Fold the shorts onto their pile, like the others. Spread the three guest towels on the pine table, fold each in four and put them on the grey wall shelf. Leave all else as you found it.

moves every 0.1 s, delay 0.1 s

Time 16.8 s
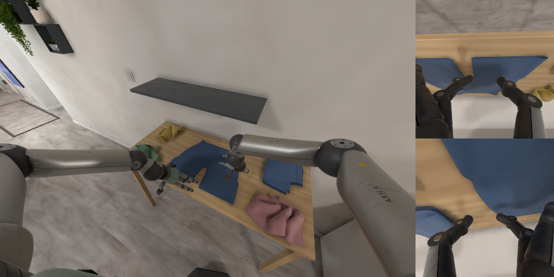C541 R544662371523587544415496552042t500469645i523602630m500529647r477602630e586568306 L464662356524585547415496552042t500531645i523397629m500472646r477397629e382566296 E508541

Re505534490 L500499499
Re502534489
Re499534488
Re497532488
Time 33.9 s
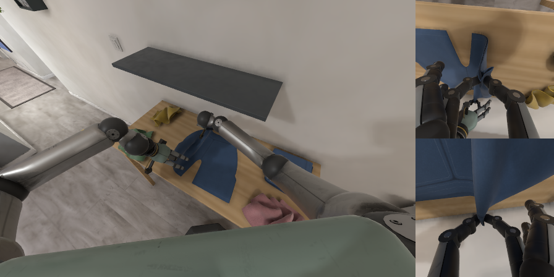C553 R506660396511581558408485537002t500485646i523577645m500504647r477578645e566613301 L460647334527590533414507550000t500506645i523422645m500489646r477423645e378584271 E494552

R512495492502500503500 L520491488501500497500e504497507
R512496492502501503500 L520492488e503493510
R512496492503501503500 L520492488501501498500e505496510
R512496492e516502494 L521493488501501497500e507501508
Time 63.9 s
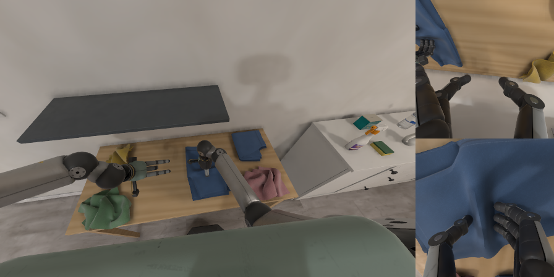C553 R498695340500600500479499598036t500469645i523525647m500524647r477523647e548633266 L432650320504585553401509492050t500535645i523398630m500467647r477398629e363568249 E494552

Rt500506499i500495500m500495500r500495500
Rt500506499i500495500m500495500r500495500
Ri500495500m500495500r500495500
Rt500505500i500495500m500495500r500495500
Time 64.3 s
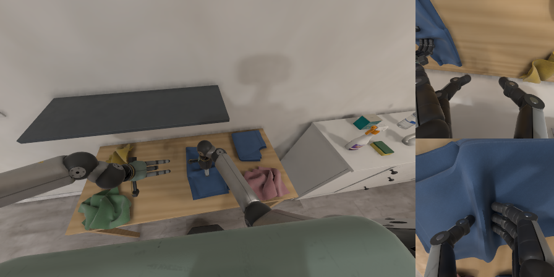C553 R498695340500600500479500598027t500474645i523520646m500519647r477518647e548633266 L432650320504585552401509492050t500535645i523398630m500467647r477398629e363568249 E494552

Rt500505500i500495500m500495500r500495500
Rt500505500i500495500m500495500r500495500
Rt500505500i500495500m500495500r500495500
Rt500506500i500495500m500495500r500495500
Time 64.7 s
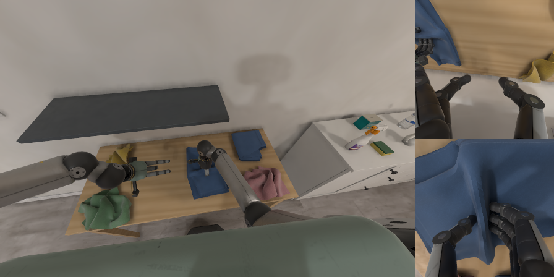C553 R498695340500600500479500598019t500477645i523516647m500514647r477513647e548633266 L432650320504585553401509492050t500535645i523398630m500467647r477398629e363568249 E494552

Rt500506500i500495500m500495500r500495500
Rt500506500i500495500m500495500r500495500
Rt500506500i500495500m500494500r500495500
Rt500501499i500495500m500494500r500494500
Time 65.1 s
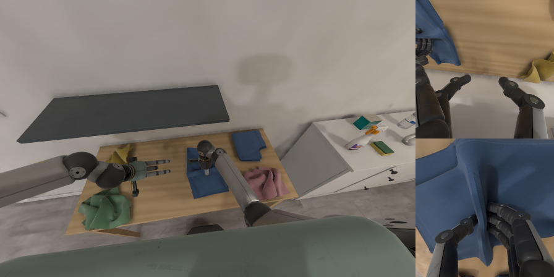C553 R498695340500600500479500598012t500480646i523512647m500510647r477509647e548633266 L432650320504585553401509492050t500535645i523398630m500467647r477398629e363568249 E494552

Ri500494500m500494500r500494500
Ri500494500m500493499r500494499
Ri500494499m500493499
Ri500493499m500497499
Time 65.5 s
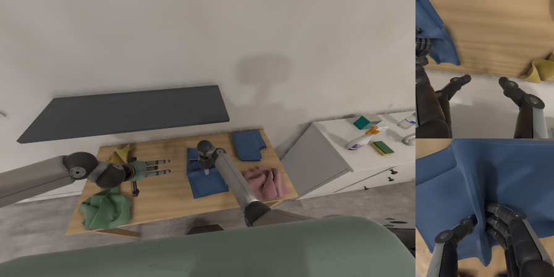C553 R498695340500600500479500598008t500479646i523507647m500506648r477504647e548633266 L432650320504585552401509492050t500535645i523398630m500467647r477398629e363568249 E494552

Rt500506498i500497498m500496498r500496498
Rt500517494i500493496m500491495r500491496
Rt500525489i500489494m500486493r500487493
Rt500527487i500487494m500485493r500486493
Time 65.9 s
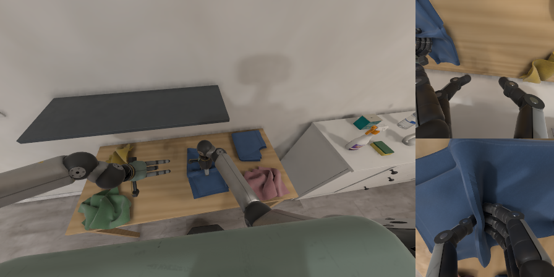C553 R498695340500600500479500598006t500480645i523504646m500504647r477502647e548633266 L432650320504585552401509492050t500535645i523398630m500467647r477398629e363568248 E494552

hold
hold
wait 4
R502500497500500500500
R502497496501500500500
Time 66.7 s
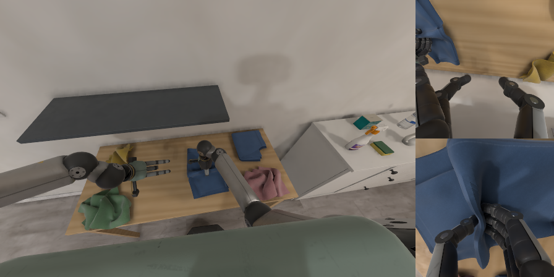C553 R498696340500600500479500598005t500481644i523502645m500504647r477500646e548633266 L432650320504585553401509492050t500535645i523398630m500467647r477398629e363568249 E494552

R502491495502500501500
R502486494502500501500
R502482494503500501500i500491495m500484492
R501479495504500500500
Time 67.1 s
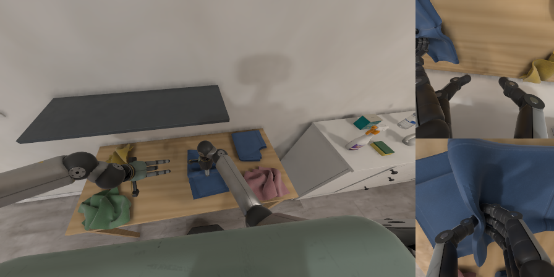C553 R499692338499600503479497598005t500482644i523500645m500505647r477500646e548634263 L432650320504585552401509492050t500535645i523398630m500467647r477398629e363568248 E494552

R502479494504500500500
R502478494504501501500
R502479493505501501500
R502479494505501501500
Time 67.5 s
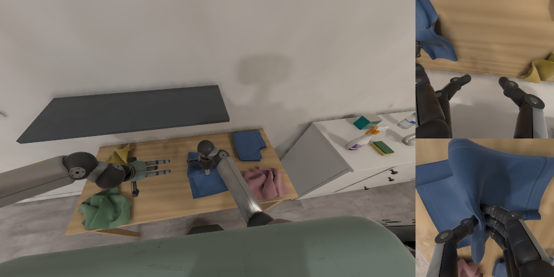C553 R499683336498600509479491597005t500482644i523500645m500505647r477499646e549635258 L432650320504585552401509492050t500535645i523398630m500467647r477398629e363568248 E494552

R503479493505501501500
R503478493505502501500
R504479493505502501500
R504480494505501501500
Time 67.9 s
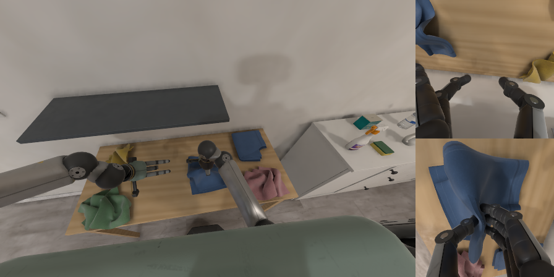C553 R500674334497598517482483597005t500482644i523500645m500505647r477499646e551637253 L432650320504585552401509492050t500535645i523398630m500467647r477398629e363568248 E494552

R504480493505501501500e502501493
R504479493506501501500e503501493
R505479493506503501500
R505479493506504501500
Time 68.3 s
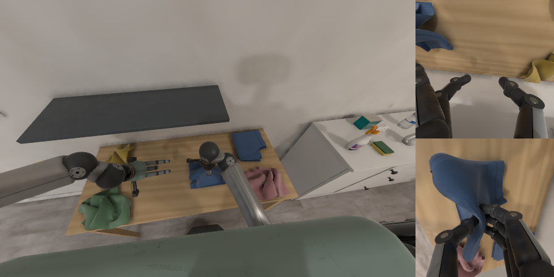C553 R501665332496597526484474595005t500482644i523500645m500506648r477499646e553637250 L432650320504585552401509492050t500535645i523398630m500467647r477398629e363568248 E494552

R505480493506504500500
R506480494506504500500
R507480494506504500500
R506480493506505500500
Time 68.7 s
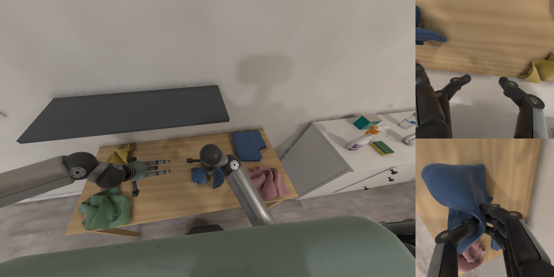C553 R503657329497594534489466593005t500483644i523500644m500506648r477499645e559638249 L432650320504585552401509492050t500535645i523398630m500467647r477398629e363568248 E494552

R507480494506505500500
R508480494506505501500
R508480494506505501500
R509480494506504500500
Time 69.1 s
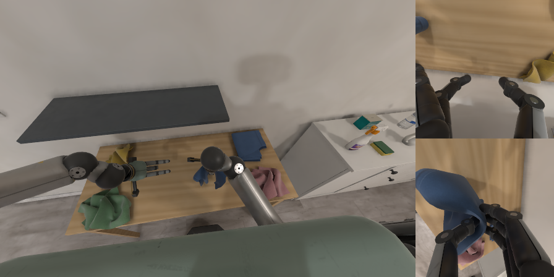C553 R506647327499590544497456590005t500483644i523500644m500506648r477499645e564638250 L432650320504585552401509492050t500535645i523398630m500467647r477398629e363568248 E494552

R508482494505504500500
R507485495505504500500
R506488496504503500500
R504492497503502500500
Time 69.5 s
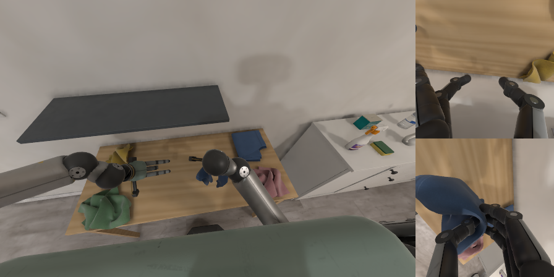C553 R509641325501586550502450586005t500483644i523500644m500506648r477499645e569637253 L432650320504585552401509492050t500535645i523398630m500467647r477398629e363568248 E494552

R503496498
R502498499
hold
hold
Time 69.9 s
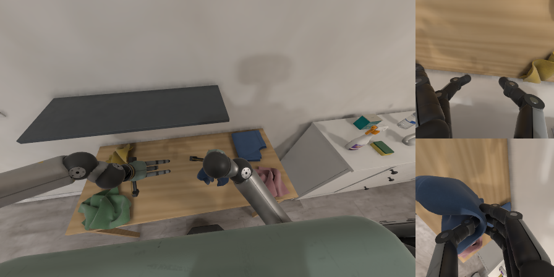C553 R510638325503585553504447584005t500483644i523500644m500506648r477499645e570637253 L432650320504585552401509492050t500535645i523398630m500467647r477398629e363568248 E494552

hold
hold
hold
hold
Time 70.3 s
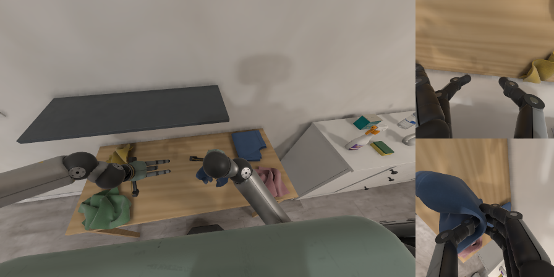C553 R510638325503585553504447585005t500483644i523500644m500506648r477499645e570637253 L432651320504585552401509492050t500535645i523398630m500467647r477398629e363568248 E494552

hold
hold
hold
hold
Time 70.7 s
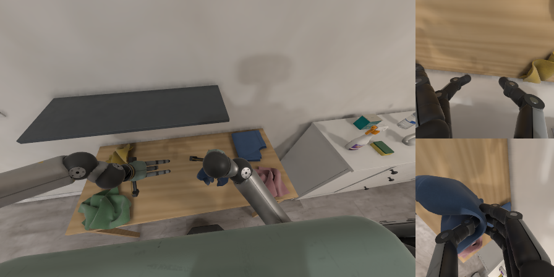C553 R510638325503585553504447585005t500483644i523500644m500506648r477499645e570637253 L432650320504585552401509492050t500535645i523398630m500467647r477398629e363568248 E494552

hold
hold
hold
hold
